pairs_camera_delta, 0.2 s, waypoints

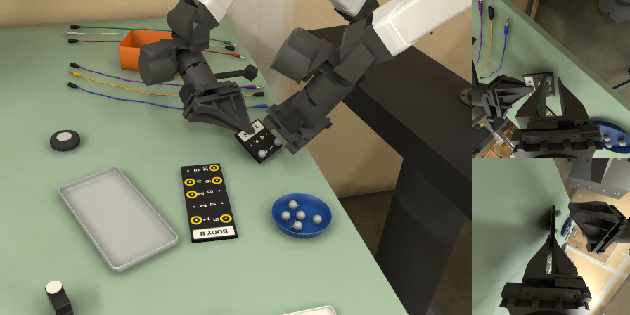R 23 -51 944, 46 84 -28, 42 -48 -77, 5. L 100 -45 929, -42 51 75, 67 73 -12, 25. Camera 563, 3 -80 -60

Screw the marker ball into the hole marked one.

R: position x=+0 y=+0 z=+0 rotation rx=+0.1 ry=+0.0 rz=+0.0 grip=-5 | L: position x=+1 y=-1 z=-22 rotation rx=-2.2 ry=+0.7 rz=+6.2 grip=-3
